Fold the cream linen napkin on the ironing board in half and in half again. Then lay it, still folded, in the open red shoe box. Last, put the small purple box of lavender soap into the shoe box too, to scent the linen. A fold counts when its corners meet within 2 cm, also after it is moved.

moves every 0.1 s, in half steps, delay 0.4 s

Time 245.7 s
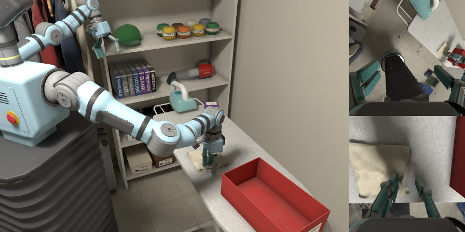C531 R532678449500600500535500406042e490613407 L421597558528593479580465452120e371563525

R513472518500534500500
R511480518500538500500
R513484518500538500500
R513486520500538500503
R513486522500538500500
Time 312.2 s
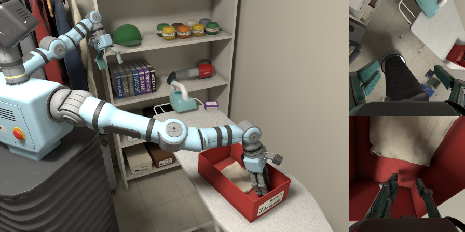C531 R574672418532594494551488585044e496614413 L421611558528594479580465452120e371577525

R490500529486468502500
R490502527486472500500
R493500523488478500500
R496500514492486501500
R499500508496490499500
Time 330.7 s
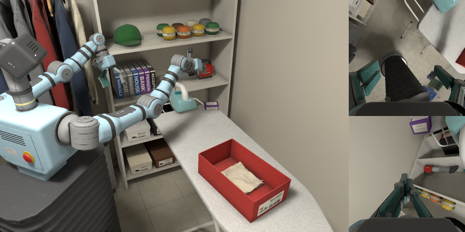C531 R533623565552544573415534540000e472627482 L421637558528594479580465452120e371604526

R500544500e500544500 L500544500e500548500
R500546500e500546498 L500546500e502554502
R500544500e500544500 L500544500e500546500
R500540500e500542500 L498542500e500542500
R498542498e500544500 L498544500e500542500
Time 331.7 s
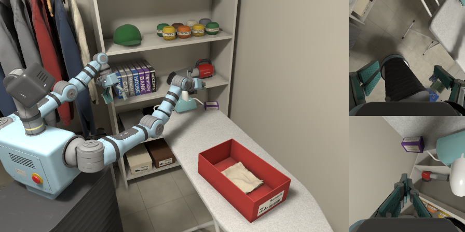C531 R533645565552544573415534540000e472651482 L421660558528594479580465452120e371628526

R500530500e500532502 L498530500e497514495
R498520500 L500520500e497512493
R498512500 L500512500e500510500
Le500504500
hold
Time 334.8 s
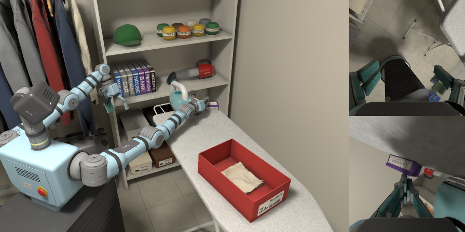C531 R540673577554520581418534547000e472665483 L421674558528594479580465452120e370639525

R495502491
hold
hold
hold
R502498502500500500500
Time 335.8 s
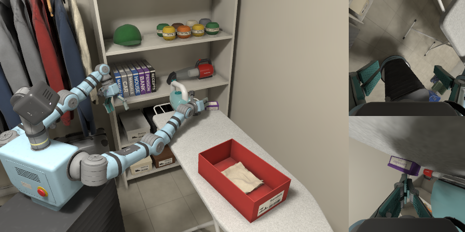C531 R539673574554523581418533546000e472673481 L421674558528594479580465452120e370639525

R502506502
R500506500
R500506500
hold
hold
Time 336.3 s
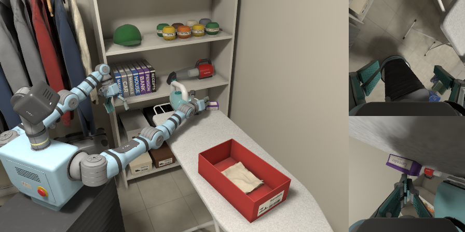C531 R540673577554520581418534546000e472665483 L421674558528594479580465452120e370639525

R498506498
R497506493498500502500
R495506491
R493506491495500503500
hold
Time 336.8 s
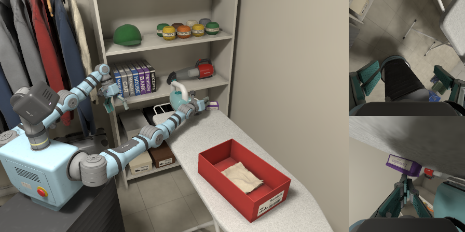C531 R540673577555520581418534547000e472664483 L421674558528594479580465452120e370639525

hold
R500506498
hold
hold
R501490492497502504500
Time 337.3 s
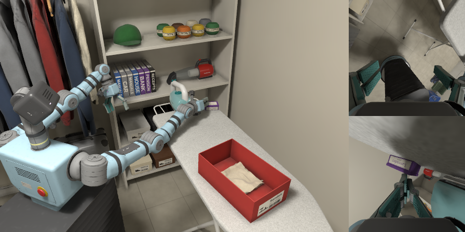C531 R539673575554522581418534546000e472671482 L421674558528593479580465452120e370639525

R507474483493502505515
R524470461486506500500
R537478443477508493500
R529488456466498471500
R511496483457484449500
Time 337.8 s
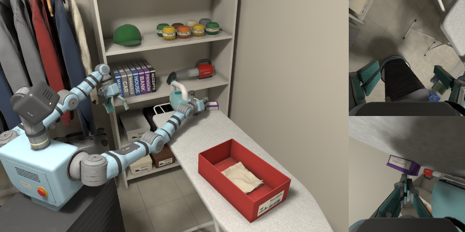C531 R539672575554523581418533546000e472671482 L421674558528593479580465452120e370639525

R502500498451476438500
R500500502451476438500
R498498500451476438500
R498498498451474438500
R500500498451474436500
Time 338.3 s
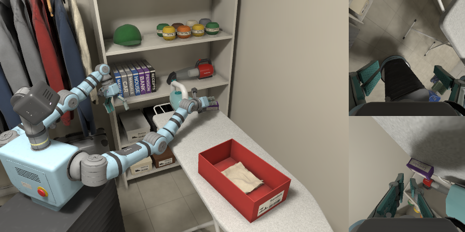C531 R545668565559531575427559533015e475671479 L421674558528594479580465452120e370639525

R504504501455476439500
R513524510467486453500
R520544517484496471500
R518544517494500483500
R508532511
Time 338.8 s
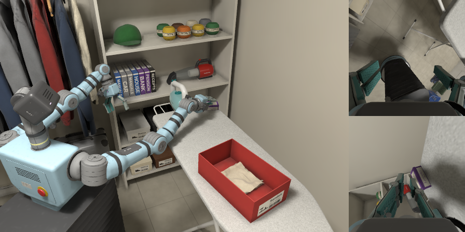C531 R545668565559531575472594483015e475671479 L421674558528594479580465452120e370639525

R501520506500500498500
R500514502
R500508500
R500504500
hold
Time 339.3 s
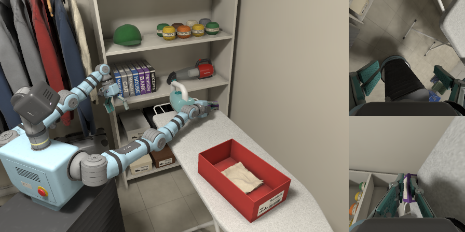C531 R549676569562527574499594467015e474666481 L421674559528594479580465452120e370639525

hold
R494502497
R488502496498498502500
R487502494
R487502494498498502500
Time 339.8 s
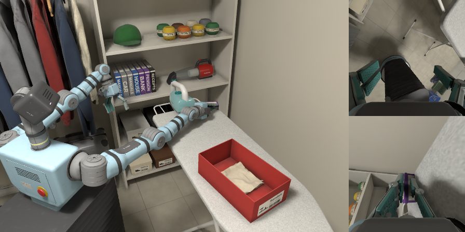C531 R549678569562526574499594467015e474665481 L421674558528594479580465452120e370639525

R490502497
hold
hold
R495502495498500502500
R492502489
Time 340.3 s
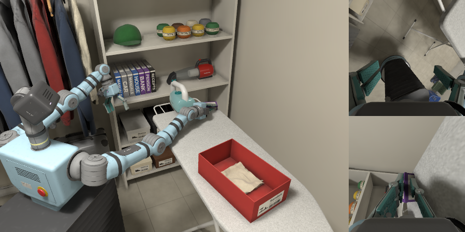C531 R546678568561528574498594466015e473673480 L421674558528594479580465452120e370639525

R492500485495498503500
R494500485
hold
hold
hold
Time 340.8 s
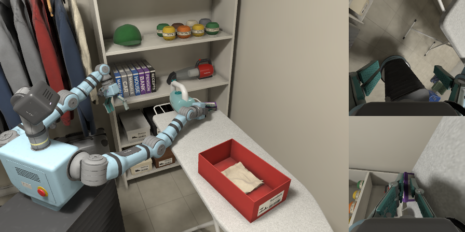C531 R545678567561529574498594465015e473676479 L421674558528594479580465452120e370639525

R498502490495500503500
R495500481493500505500
R494500475491500507500
R492500471489502508500
R489498466488502510500
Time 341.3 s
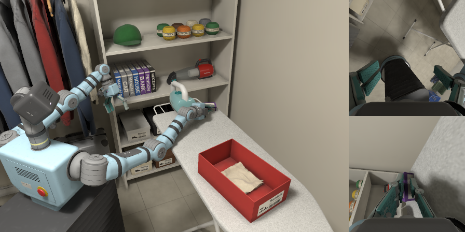C531 R544678565560531574497593463015e474678478 L421674558528593479580465452120e370639525

R489496464488500510500
R489496462488500510500
R488498460488502510500
R486498457489502508500
R486496457489502508500
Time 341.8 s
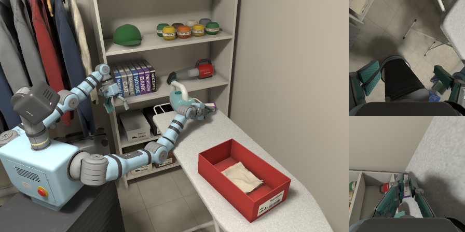C531 R542678558558541570490589456015e475681475 L421674558528593479580465452120e370639525

R484498459491502509500
R484498457491502507500
R482498457493500505500
R482500457493500505500
R482500457
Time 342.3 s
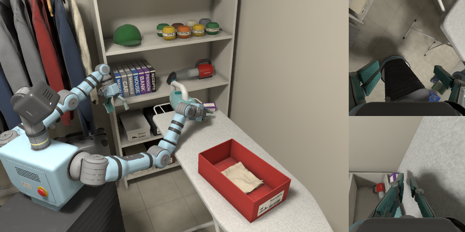C531 R539677547555552565483583447015e478683471 L421674558528593479580465452120e370639525

R482500459498502502500
R482498461500502502500
R481498463
R483500465
R485500467
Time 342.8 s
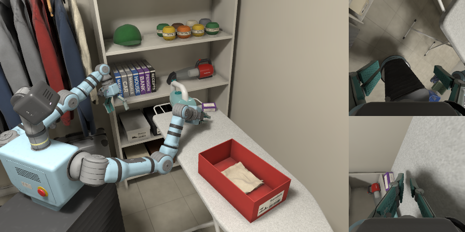C531 R534677536554558561479580443015e481687465 L421674558528593479580465452120e370639525

R484500469498502502500
R487498476
R492500485
R497500495500500500500
hold
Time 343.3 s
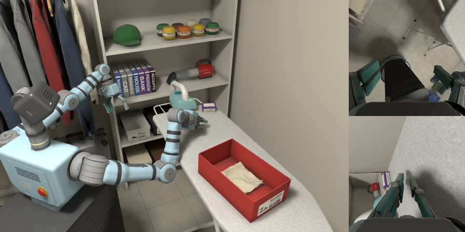C531 R529677526554558561478580444015e484691456 L421674558528593479580465452120e370639525

hold
R500498500 L500498500
R500490498e500490500 L500490500e500494500
R498474498e500474498 L500474498e502480502
R498458500e500460500 L500458500e500462500
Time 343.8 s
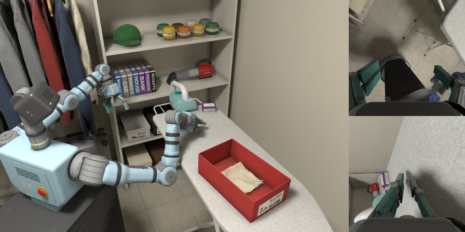C531 R527677522554559560477579443015e485692454 L421674558528594479580465452120e370639525

R498448500e500450502 L498450500e498446498
R500442500e501446506 L498444500e496438497
R500446500e501448504 L500444500e498442498
R500454500e500454500 L500452500e500454500
R500460500e501458496 L502460502e502462502
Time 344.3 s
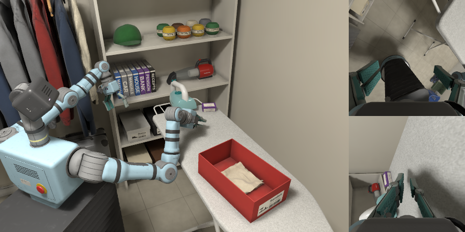C531 R527673522554559560477579443015e485687454 L421670558528594479580465452120e371635525

R500474500e499470492 L500476502e503478505
L500490500
hold
hold
hold
